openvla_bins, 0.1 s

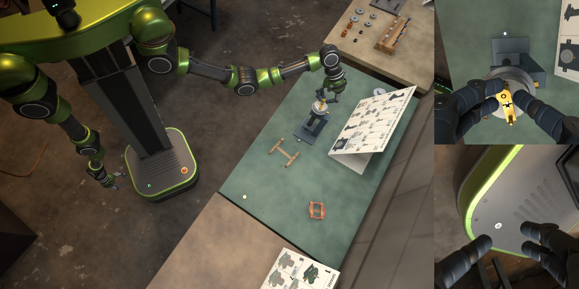R -613 236 1698, 49 10 87, 21 -98 -1, 29, tips 0 -24 145, 12 23 147, -12 23 146. L 496 -208 1191, 3 41 91, 73 62 -30, 11, tips 0 15 144, 12 -11 146, -12 -15 146. Base. Camera 2042, -2 -40 -92

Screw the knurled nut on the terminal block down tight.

128 128 128 128 128 128 58 128 128 128 128 128 128 128 128 128 128 128 128 128 120 112 15 128 126 129 128 131 129 128 131 129 128 128 128
